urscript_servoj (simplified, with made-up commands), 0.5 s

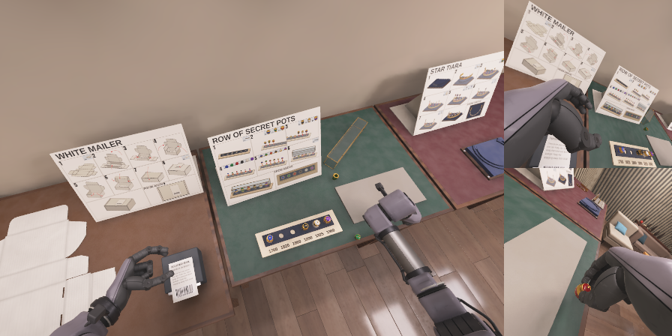R joints -9 32 86 -4 -82 100, 329 -590 61, 0 0 -100, -9 -100 0, 12, tips 15 34 124, 22 61 125, 5 60 125, -12 43 56, -28 41 51. L joints -26 24 134 53 -51 51, 369 171 236, 8 -90 -43, -96 -19 22, 48, tips 15 -15 124, 23 -79 125, 5 -78 126, -11 -41 66, -27 -38 59. Torso joints 581. Base. Head -17 60. Camera 223 -20 877, 47 -15 -87, -30 -96 0
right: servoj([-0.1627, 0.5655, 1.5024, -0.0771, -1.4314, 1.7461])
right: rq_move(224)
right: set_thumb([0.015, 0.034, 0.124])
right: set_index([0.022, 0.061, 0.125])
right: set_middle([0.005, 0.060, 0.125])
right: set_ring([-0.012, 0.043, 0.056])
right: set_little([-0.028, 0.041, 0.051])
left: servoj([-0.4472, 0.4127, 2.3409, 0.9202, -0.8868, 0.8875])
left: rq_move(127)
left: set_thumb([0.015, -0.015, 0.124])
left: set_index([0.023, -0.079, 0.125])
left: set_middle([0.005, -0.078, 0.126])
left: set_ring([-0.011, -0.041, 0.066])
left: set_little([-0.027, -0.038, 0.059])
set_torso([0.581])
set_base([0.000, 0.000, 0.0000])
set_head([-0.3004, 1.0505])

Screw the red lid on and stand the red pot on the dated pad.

right: servoj([-0.2098, 0.5824, 1.6136, -0.0750, -1.4282, 1.6668])
right: rq_move(255)
right: set_thumb([0.017, 0.049, 0.119])
right: set_index([0.021, 0.054, 0.123])
right: set_middle([0.005, 0.053, 0.122])
left: servoj([-0.4472, 0.4117, 2.3408, 0.9197, -0.8872, 0.8870])
left: set_middle([0.005, -0.079, 0.125])
left: set_ring([-0.012, -0.041, 0.065])
